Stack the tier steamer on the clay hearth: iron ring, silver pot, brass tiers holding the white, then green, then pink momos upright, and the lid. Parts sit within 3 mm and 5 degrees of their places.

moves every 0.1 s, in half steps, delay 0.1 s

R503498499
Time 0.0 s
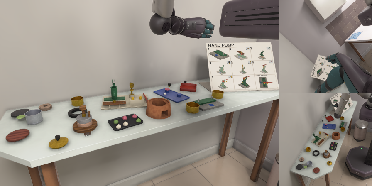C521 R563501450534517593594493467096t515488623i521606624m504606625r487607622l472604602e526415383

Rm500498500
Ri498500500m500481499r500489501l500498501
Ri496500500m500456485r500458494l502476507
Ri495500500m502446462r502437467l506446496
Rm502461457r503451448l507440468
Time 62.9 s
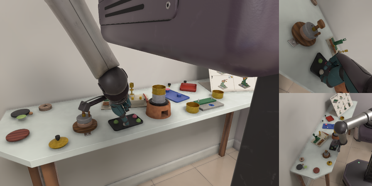C521 R487583391535592516459500591008t515530624i515563625m506544574r491540566l479539559e449455342

Rt500504500i501495500
Ri501495500
Rt500503500i500495500
Rt500504500i500495500
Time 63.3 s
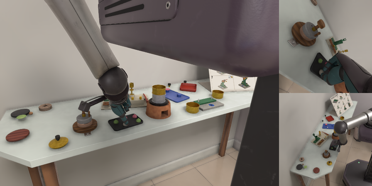C521 R487583391535592516459500591000t515536624i516556626m506544574r491540566l479539559e449455342

Rt500501500i500498500
Rt500502499i500498498m500500499r500500498l500501499
Rm500500498l500501498
Rt501505499i501496499m500500497r500500498
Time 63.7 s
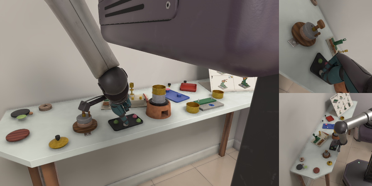C521 R487583391535592516459500591000t515536624i516554626m506544574r491540566l479539559e449455342

R503500499r499501498
Rt500504499l500500499
Rm500500499
hold
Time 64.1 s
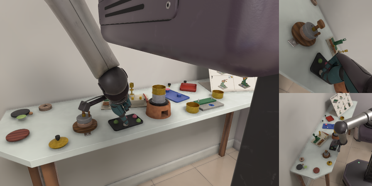C521 R487583391535592516459499591000t515537624i517554626m506544571r490541563l478540557e449455342

hold
Rt500502500i500498500
Rt500501500i500501500
Rt500498500i500502500
Rt500496500i500505500
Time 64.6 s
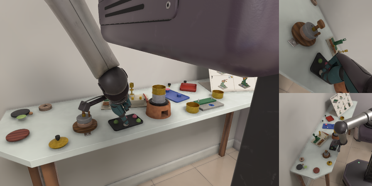C521 R487583391535592516459500591000t515537625i517554626m506544570r490541563l478540557e449455342

Rt500496500
hold
Rt501500500i499503500m500500501r500500501l500500501
Rm500500502r500500502
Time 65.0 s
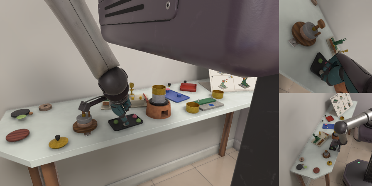C521 R487583391535592516459500591004t515533625i516558626m506544570r490541563l478540557e449455342

Rt500501500m500500502l500500502
Rm500500502r500500502
R503498499m500500502l501500501
Rr500499501
Rl501499501
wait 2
Rt500506500i501493500
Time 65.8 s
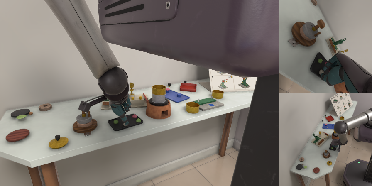C521 R487583391535592516459500591004t515534625i516560626m507544574r490540566l479539560e449455342

hold
R503500499t500506500i501492499
Rt500503499
Rt501504498i501495498m500500498r500501498l500501498
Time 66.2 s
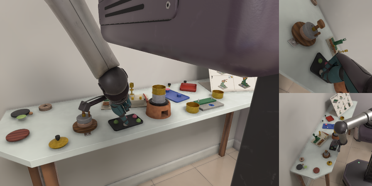C521 R487583391535592516459499591000t515537625i516556627m507544574r490540566l479539560e449455342

Rt501503498
Rm500500497r500501498l500500498
Rr500500498
hold
hold
